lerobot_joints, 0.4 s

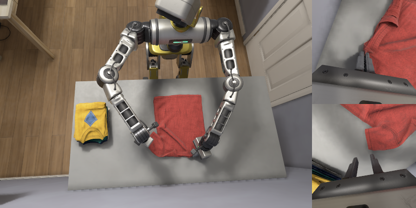R joints 104 30 -116 66 -71 79 -107, 562 -224 911, 0 0 -100, 66 75 0, 36. L joints 85 8 -107 38 -76 50 -51, 672 70 825, 35 -25 -90, -93 -23 -30, 3. Torso joints 362. Base. Camera 639 -195 1902, -26 6 -96, 8 100 4
{"right_j1.pos": 103.8, "right_j2.pos": 29.9, "right_j3.pos": -115.7, "right_j4.pos": 65.9, "right_j5.pos": -71.1, "right_j6.pos": 78.7, "right_j7.pos": -107.1, "right_grip.pos": 33, "left_j1.pos": 84.8, "left_j2.pos": 7.5, "left_j3.pos": -106.7, "left_j4.pos": 37.7, "left_j5.pos": -76.2, "left_j6.pos": 49.9, "left_j7.pos": -50.8, "left_grip.pos": 3, "t1.pos": 361.8, "forward.pos": 0.0, "left.pos": 0.0, "turn_left.pos": 0.0}

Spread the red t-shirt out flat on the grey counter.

{"right_j1.pos": 103.9, "right_j2.pos": 29.8, "right_j3.pos": -115.7, "right_j4.pos": 65.9, "right_j5.pos": -71.1, "right_j6.pos": 78.7, "right_j7.pos": -107.1, "right_grip.pos": 33, "left_j1.pos": 84.6, "left_j2.pos": 7.1, "left_j3.pos": -107.1, "left_j4.pos": 37.2, "left_j5.pos": -77.2, "left_j6.pos": 48.2, "left_j7.pos": -51.2, "left_grip.pos": 24, "t1.pos": 361.7, "forward.pos": 0.0, "left.pos": 0.0, "turn_left.pos": 0.0}
